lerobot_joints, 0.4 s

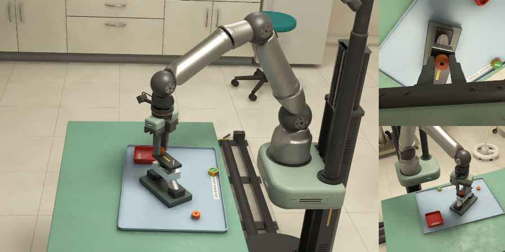R joints -10 24 17 93 -8 64 -109, 523 203 144, 0 0 -100, -67 -75 0, 25. Torso joints 367. Camera 662 1833 1106, -12 -87 -47, -99 10 6
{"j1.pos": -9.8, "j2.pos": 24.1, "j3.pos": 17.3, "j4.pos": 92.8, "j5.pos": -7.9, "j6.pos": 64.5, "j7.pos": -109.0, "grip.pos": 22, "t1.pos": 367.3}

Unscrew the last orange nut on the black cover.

{"j1.pos": -3.6, "j2.pos": 24.9, "j3.pos": 25.7, "j4.pos": 92.7, "j5.pos": -11.4, "j6.pos": 65.1, "j7.pos": -155.7, "grip.pos": 0, "t1.pos": 367.6}
